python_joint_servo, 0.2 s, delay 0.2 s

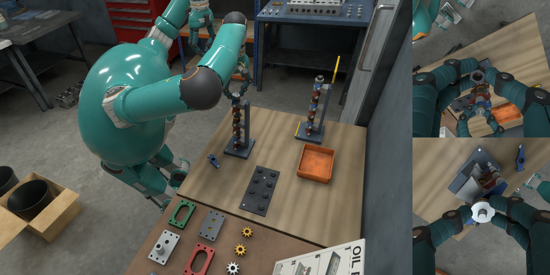R joints 133 58 -78 110 -63 92 56, 412 -71 267, 0 0 -100, -90 -44 0, 19, tips 0 -18 145, 12 17 146, -12 18 146. L joints 155 60 -78 114 -41 94 131, 295 57 371, -2 0 -100, 76 65 -1, 7, tips 0 12 145, 12 -12 146, -12 -14 147. Torso joints 405. Base. Camera 431 -844 780, -14 72 -68, 99 9 -10
right.servo_j([2.325, 1.021, -1.353, 1.920, -1.104, 1.613, 0.975])
right.gripper.move(0.019)
right.move_thumb(0.000, -0.018, 0.145)
right.move_index(0.012, 0.017, 0.146)
right.move_middle(-0.012, 0.018, 0.146)
left.servo_j([2.710, 1.052, -1.369, 1.998, -0.721, 1.646, 2.287])
left.gripper.move(0.007)
left.move_thumb(0.000, 0.012, 0.145)
left.move_index(0.012, -0.012, 0.146)
left.move_middle(-0.012, -0.014, 0.147)
torso.move(0.405)
base.move(0.000, 0.000, 0.000)

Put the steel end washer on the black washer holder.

right.servo_j([2.348, 1.019, -1.337, 1.891, -1.079, 1.645, 0.965])
right.gripper.move(0.004)
right.move_thumb(0.000, -0.011, 0.143)
right.move_index(0.012, 0.011, 0.144)
right.move_middle(-0.012, 0.011, 0.143)
left.gripper.move(0.000)
left.move_thumb(0.000, 0.005, 0.142)
left.move_index(0.012, -0.007, 0.144)
left.move_middle(-0.012, -0.009, 0.146)
